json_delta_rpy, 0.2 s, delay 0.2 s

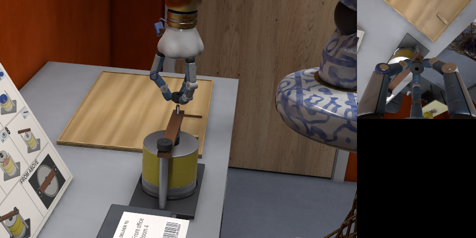R 446 317 980, 0 0 -100, -99 -15 0, 24, tips 0 -19 146, 18 10 146, -17 10 145. Base. Camera 309 1409 1459, 11 -89 -44, -99 -14 5

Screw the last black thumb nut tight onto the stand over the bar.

{"arm": {"position": {"x": -0.1, "y": -0.3, "z": -4.8}, "grip": 0.06}}
